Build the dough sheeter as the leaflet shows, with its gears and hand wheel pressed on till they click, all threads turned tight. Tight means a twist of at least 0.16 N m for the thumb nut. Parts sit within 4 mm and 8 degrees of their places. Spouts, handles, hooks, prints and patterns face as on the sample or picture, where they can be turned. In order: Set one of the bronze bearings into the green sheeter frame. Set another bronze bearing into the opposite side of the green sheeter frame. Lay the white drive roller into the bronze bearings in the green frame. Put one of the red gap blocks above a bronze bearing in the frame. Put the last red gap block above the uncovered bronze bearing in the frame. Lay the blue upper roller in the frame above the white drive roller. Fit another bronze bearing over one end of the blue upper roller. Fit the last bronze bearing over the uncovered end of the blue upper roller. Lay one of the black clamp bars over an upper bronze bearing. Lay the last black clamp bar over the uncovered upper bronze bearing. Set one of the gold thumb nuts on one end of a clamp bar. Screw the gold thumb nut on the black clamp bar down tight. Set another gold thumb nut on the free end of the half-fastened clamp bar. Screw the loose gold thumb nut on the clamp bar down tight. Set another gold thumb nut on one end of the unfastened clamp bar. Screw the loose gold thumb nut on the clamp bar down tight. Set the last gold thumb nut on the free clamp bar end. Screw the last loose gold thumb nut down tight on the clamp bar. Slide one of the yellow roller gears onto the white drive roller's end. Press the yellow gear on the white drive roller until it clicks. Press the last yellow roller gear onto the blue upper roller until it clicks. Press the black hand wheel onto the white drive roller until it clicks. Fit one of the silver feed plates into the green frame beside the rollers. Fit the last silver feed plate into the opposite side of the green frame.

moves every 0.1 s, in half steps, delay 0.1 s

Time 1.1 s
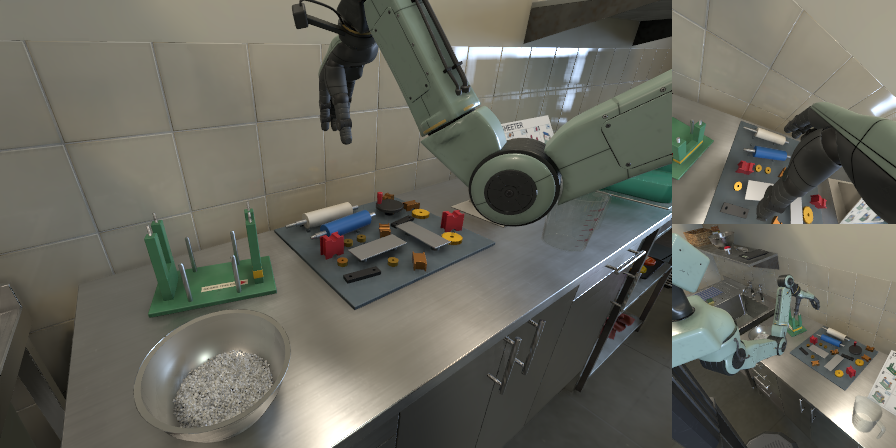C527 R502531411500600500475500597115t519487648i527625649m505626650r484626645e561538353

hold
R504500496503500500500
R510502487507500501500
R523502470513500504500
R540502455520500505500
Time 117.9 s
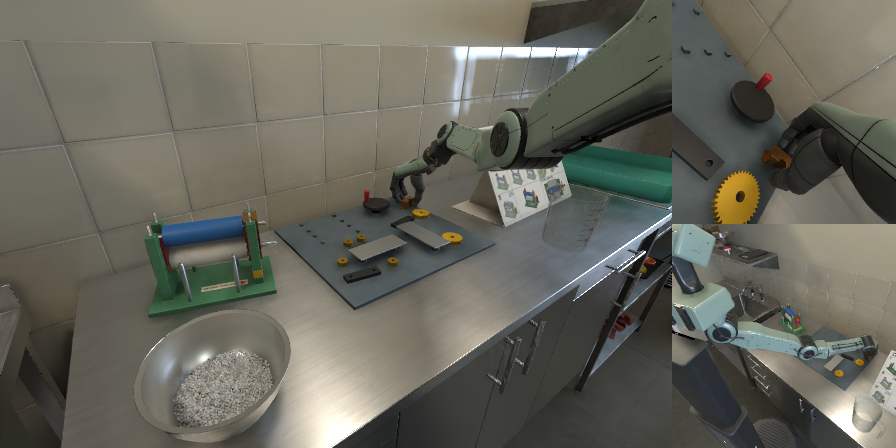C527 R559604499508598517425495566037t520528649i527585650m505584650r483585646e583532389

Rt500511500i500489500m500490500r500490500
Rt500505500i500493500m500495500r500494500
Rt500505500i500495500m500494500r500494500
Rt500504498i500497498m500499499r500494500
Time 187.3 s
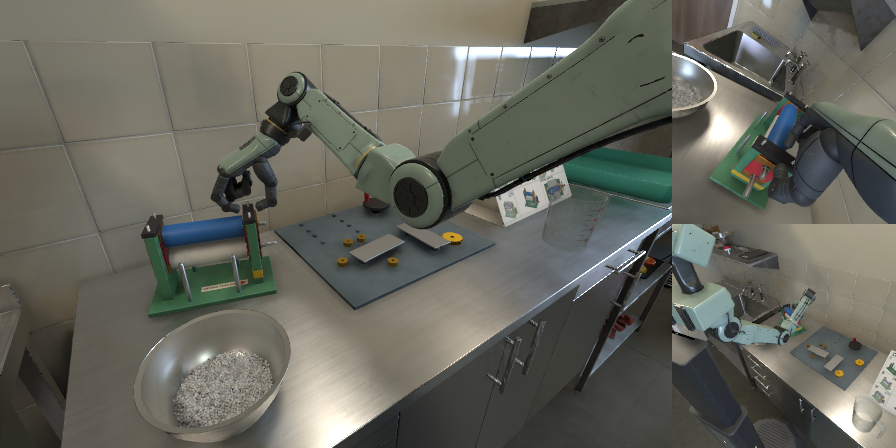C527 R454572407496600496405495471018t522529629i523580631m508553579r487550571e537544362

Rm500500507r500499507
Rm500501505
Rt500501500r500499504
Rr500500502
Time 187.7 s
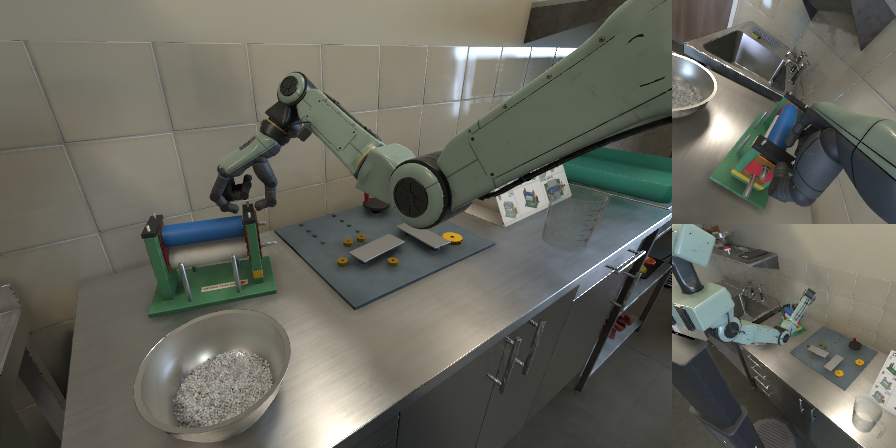C527 R454572407496600496405495471017t522531629i523582631m508552588r487549578e537544362

Rm500500501
R500496500
R500488500
R500474500
R500460500
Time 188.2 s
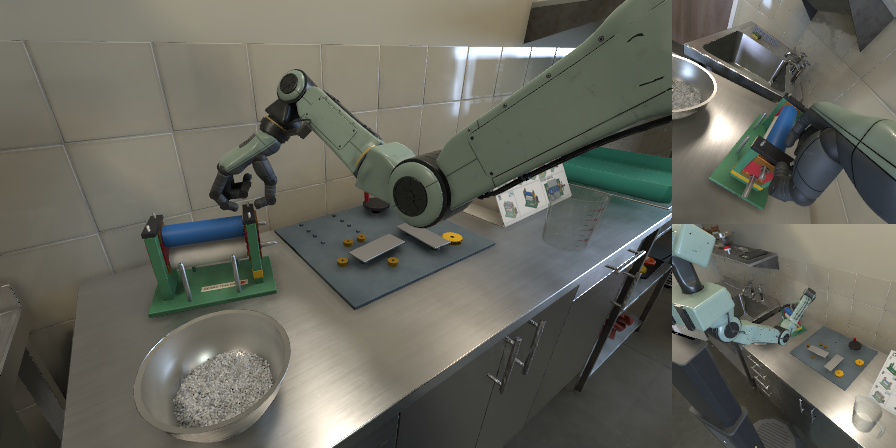C527 R454570407497600496405495471016t522532629i523582631m508552589r487549580e536544362

R500448500
R500444500
R500452500
R500468500
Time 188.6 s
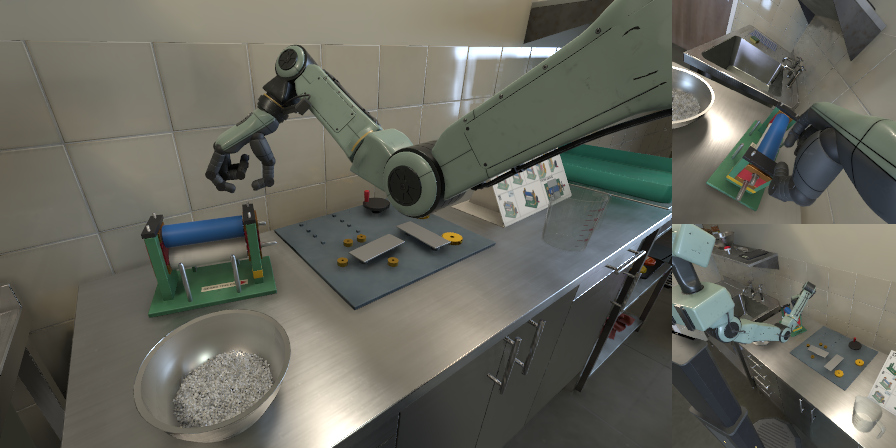C527 R454559407496600496404495471016t522532629i523582631m508552589r487549580e535541364

R501484498
hold
hold
hold
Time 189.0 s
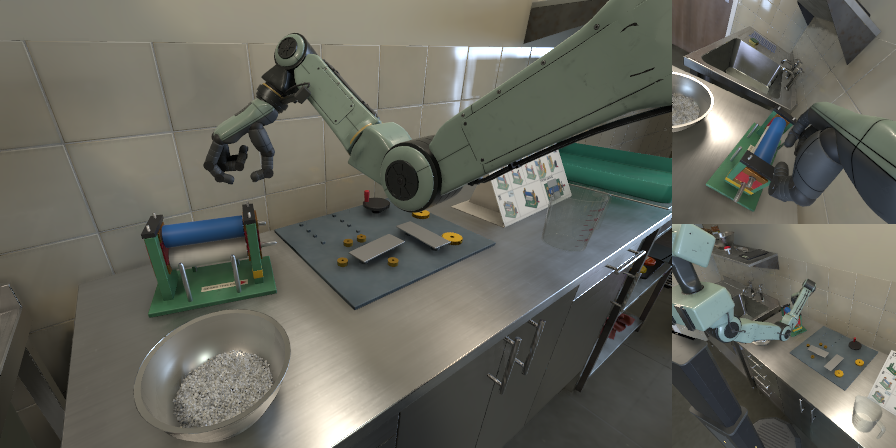C527 R454556407496600496404495471016t522532629i523582631m508552589r487549580e534539365

Rt500499501i500501502m500500501
Rt501493510i499510512m499501514r500499506
Rt501479519i501526519m498514538r499501528
Rt501464518i503535515m497549555r497532559
Rt498466509i505529506m498563545r496565558
Rt497478501m499552521r499566535
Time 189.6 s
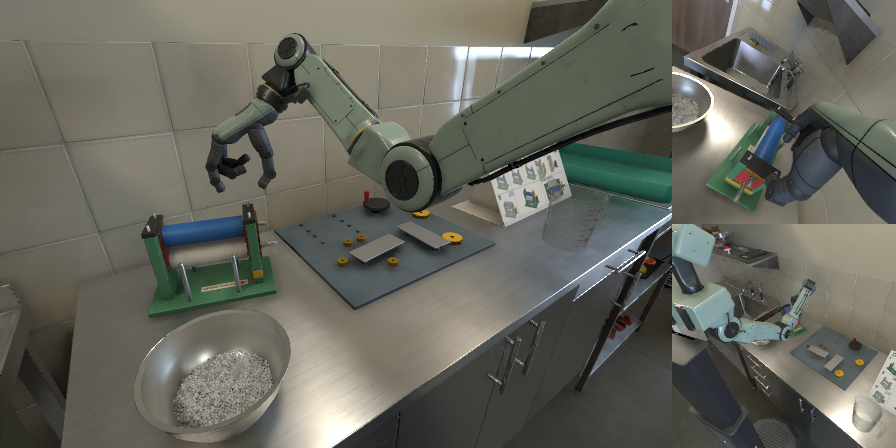C527 R454556407496600496405495471057t523511647i523608650m506566629r486550611e534539365

Rt497490498i502507498m500528502r500544508
Rt498495499i501503499m500515499r501519498
Rr500512499
Rr500508499
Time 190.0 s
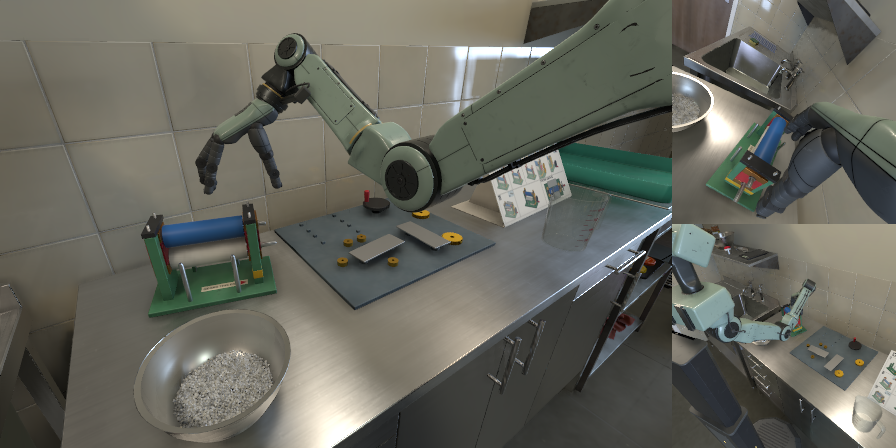C527 R454556407496600496405495471115t520488648i527624649m505621649r484618646e534539365

hold
R504498505500502500500t500503501i500493501m500495500r500494500
R509494511500506500500t500507501i500490501m500492500r500490500
R521496522501512498500t500510501i500488500m500489500r500488500
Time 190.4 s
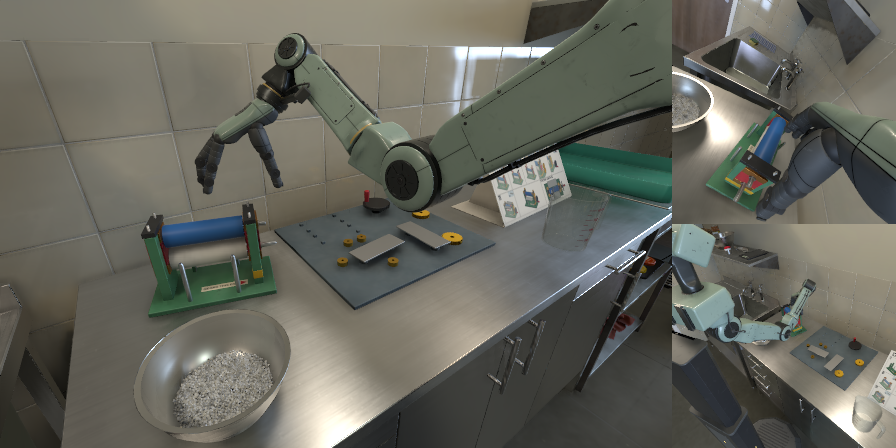C527 R454556408496600496404495471115t519487648i527624649m505625650r484625645e534539365

R536502535500520497500t500511500i500489500m500489500r500489500
R545516544498524499500t500510500i500490500m500489500r500490500
R548530543498524499500t500510500i500490500m500489500r500489500
R547540541500524497500t500510500i500489500m500489500r500489500
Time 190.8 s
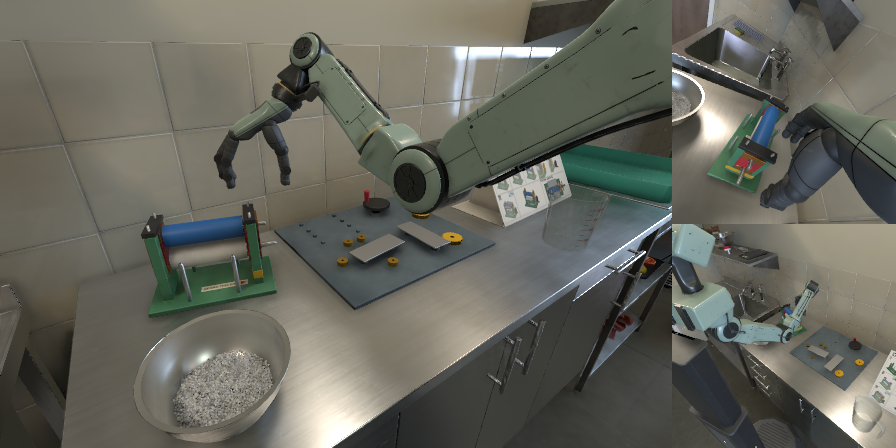C527 R461557415497600496401496485090t520501649i527608650m505611650r484610645e538541366

R547544538501524498500t500511500i500489500m500489500r500489500
R546544535501522498500t500511500i500489500m500489500r500489500
R549546535501522498500t500511500i500489500m500489500r500489500
R552544534501522498500t500510500i500490500m500489500r500489500
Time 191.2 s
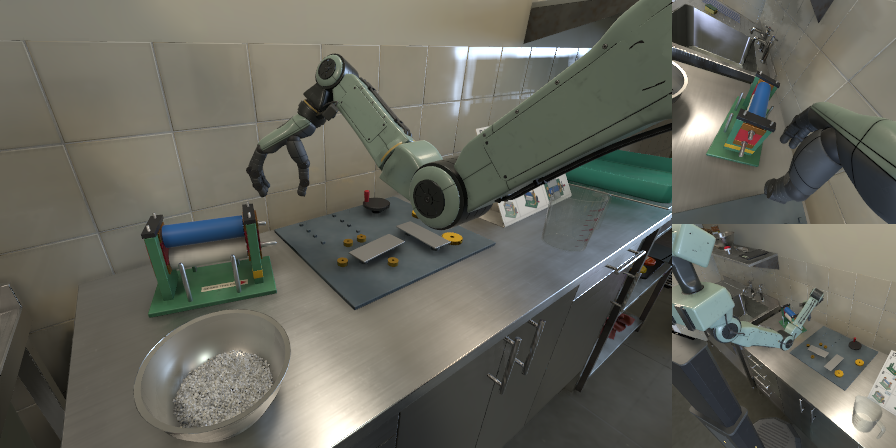C527 R472566423497600496400497503064t520513649i527595650m505597650r484596645e546547365

R551544531501522498500t500510500i500495500m500495500r500495500
R553542530501522498500t500508500i500496500m500495500r500496500
R555542526501522498500t500500499m500499500
R555542526501522498500t500503499i500495499m500496499
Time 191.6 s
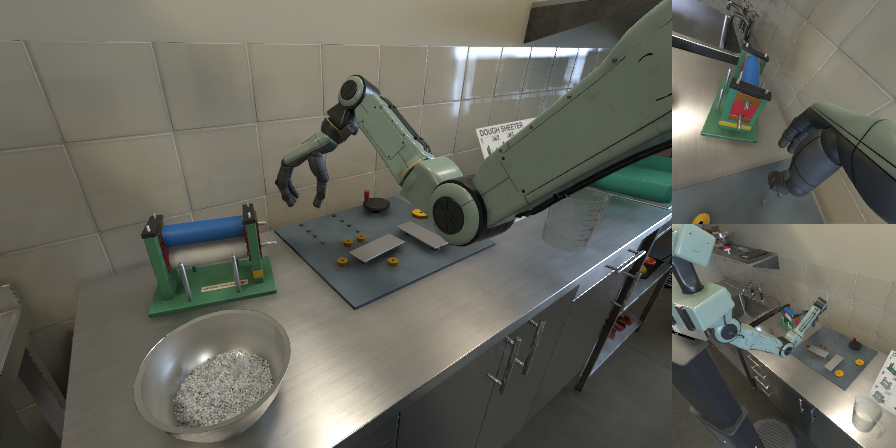C527 R483576431498600497402498520042t520525649i527586650m505588650r484586646e554553362

R559542524501522498500t500501500i501500500m500498500
R560540523501522498500i501500500m501500500
R558540521502522497500t500505500i500498500m501500500
R558540519502522497500t500501500i500501500
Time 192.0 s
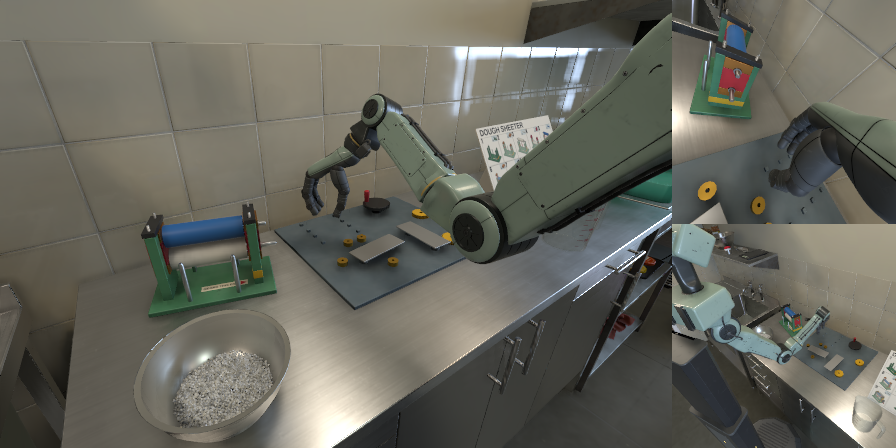C527 R496585436498600498407499536038t520527648i528583650m505585649r484585646e561558358

R560540515501522498500t500502500i499499500m500499500
R561538514501520498500t500499500i500502500
R560536513502520497500
R549528510502518497500
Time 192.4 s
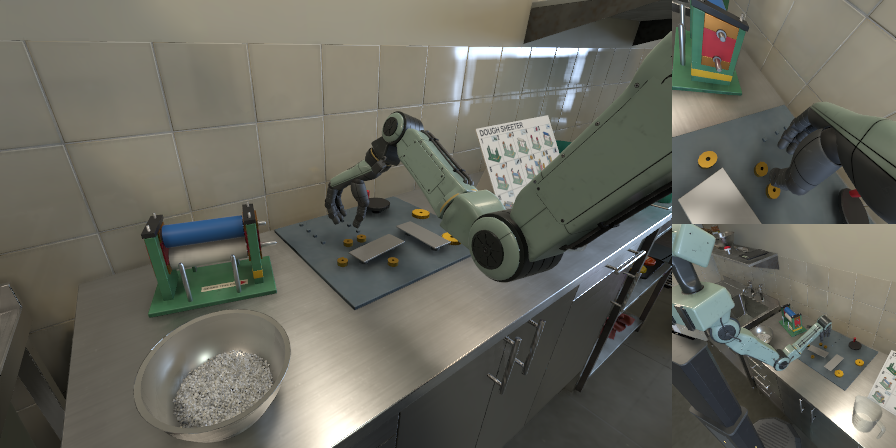C527 R510594440499600499414500551035t520529648i527583650m506584649r484585646e568563353

R531518505501510498500
R516510502501506498500
R507504500
hold
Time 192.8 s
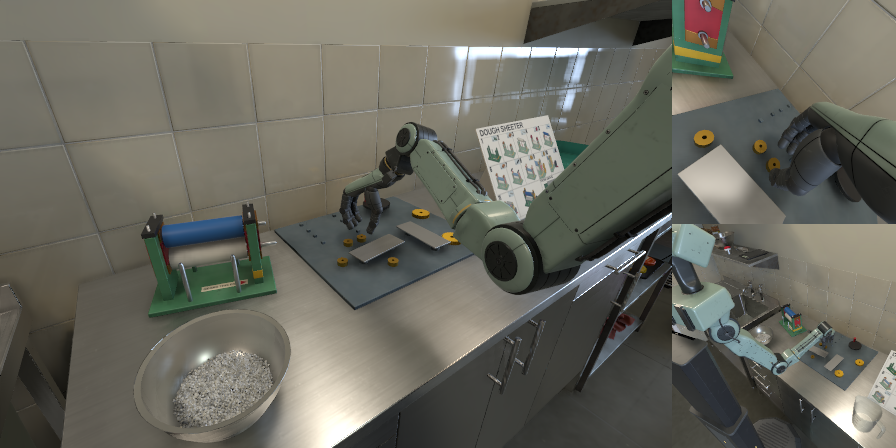C527 R517599441500600500419500559037t520528648i527584650m506584649r484585646e571565349

hold
hold
R498508499
R498516499
R500526500
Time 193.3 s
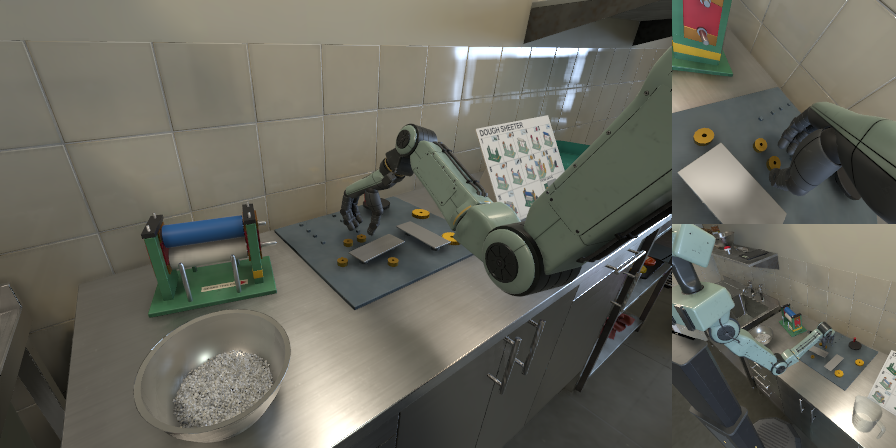C527 R518600441501600500419501559037t520528648i527584650m506584649r484585646e571565349

R500530500
R501526498
R500516500
R500508500
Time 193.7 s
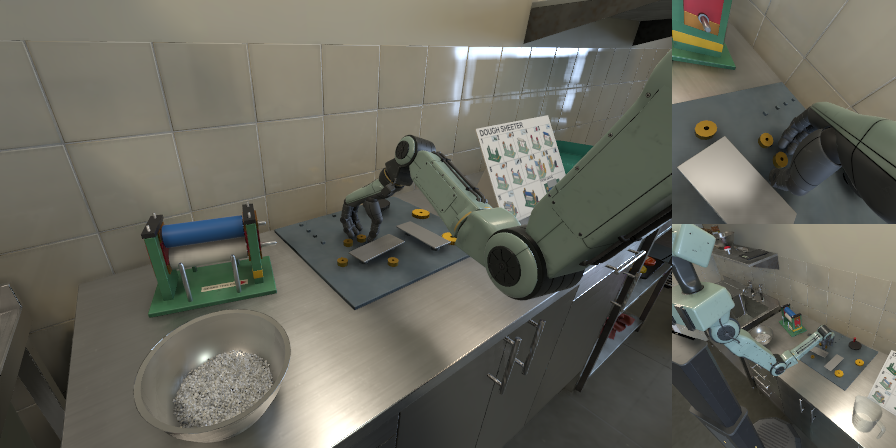C527 R518606441501600500419501559037t520528648i527584650m506584649r484585646e571566348

hold
hold
Rt500501500m500499500r500498500
Rt500504500i500496500m500496500r500495500
Rt500508500i500493500m500492500r500491500
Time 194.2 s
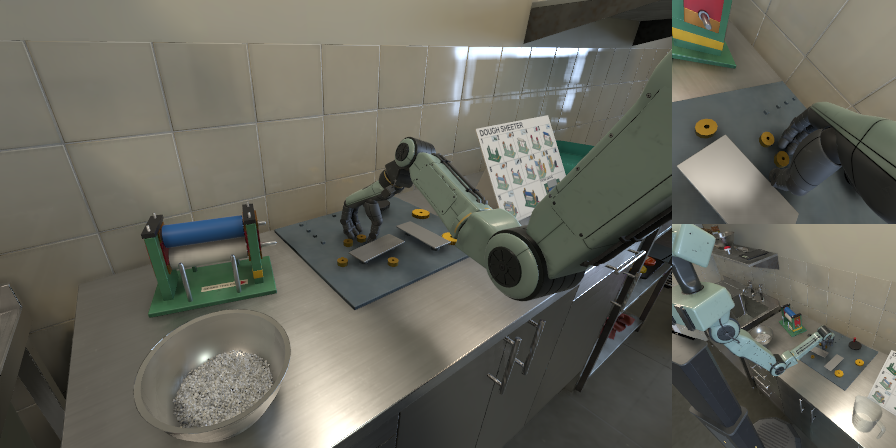C527 R518606441501600500419501559036t520529648i527584650m506584649r484584646e571566348

Rt500510500i500490500m499490500r500493500
Rt500503500i500499500m499500500r500496500
Rt501515496i500492498m500497499r500496500
Rt503528489i499485495m501494497
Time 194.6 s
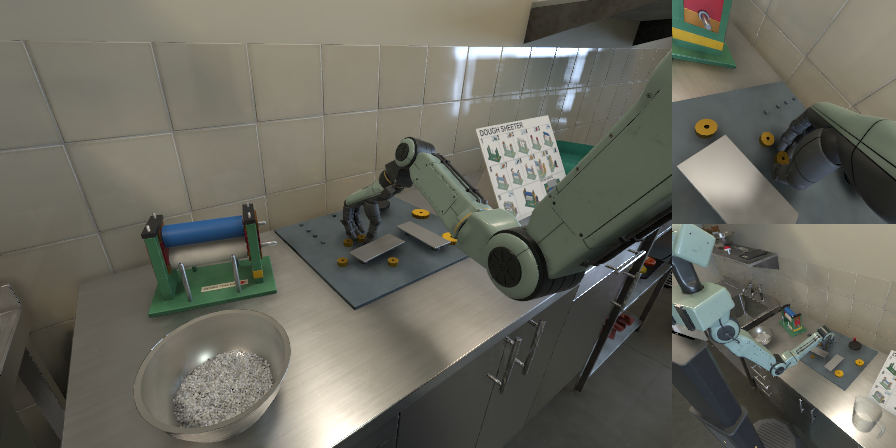C527 R518606441501600500419500559022t520536648i527577650m505577649r484576646e571566348

Rt504532487i499481494m501490497
Rt502521492i499485495m500493497
Rt502521492i499482494m500491497r500499500
Rt502522492
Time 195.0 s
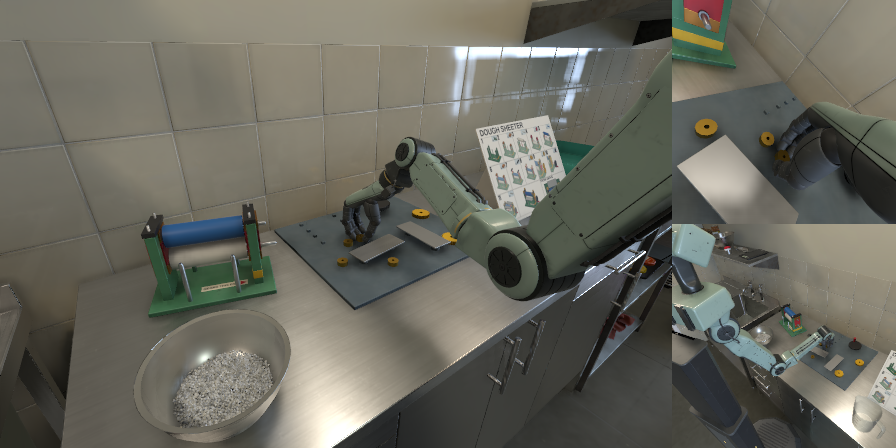C527 R518606441501600500419500559016t520542647i527577650m505577649r484573646e571566348

Rt502524492i499480494m501490497r500498500
Rt502525491
R500498500t502526490
R500492500t502526490
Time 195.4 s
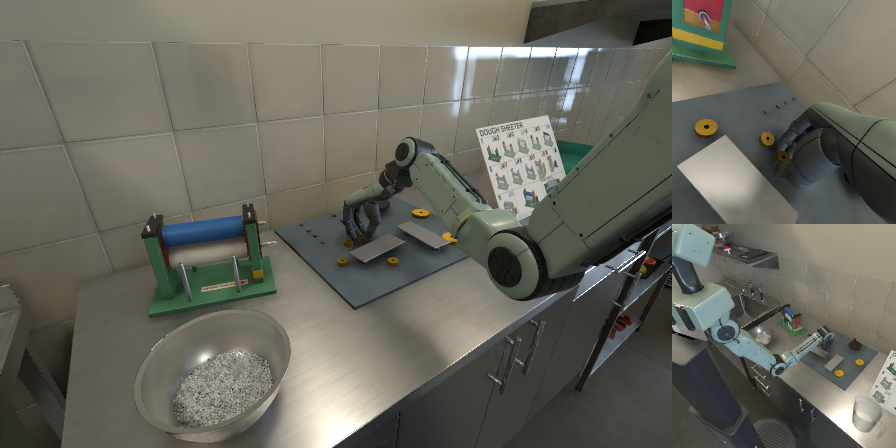C527 R518606441501600500419500559016t520541648i527576650m505575649r484571646e571566348

R498482499t502524491i500483494m501492497
R496464499t501522492
R488450499500498500500t501521492i500484494
R462444495500492500500t501522492
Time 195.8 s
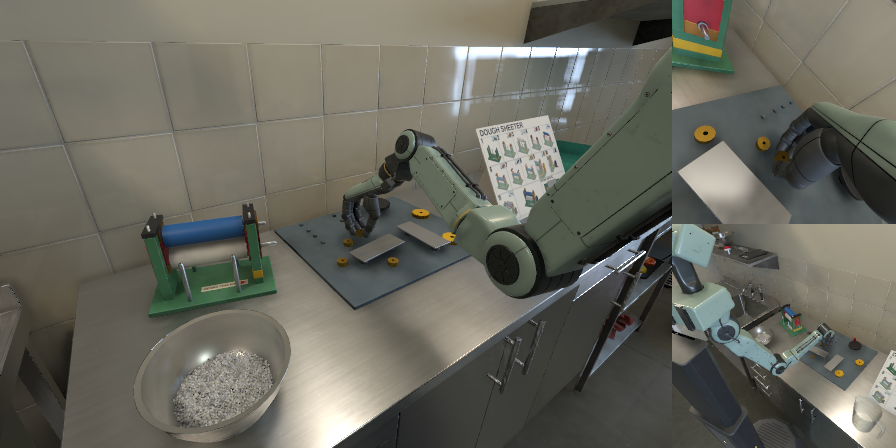C527 R517600441500600500419500559016t520541648i527576650m505575650r484571646e571566348

R432444489499488502500t502523491i499484494
R411442484499484502500
R401442477500482500500
R400440471500484500500
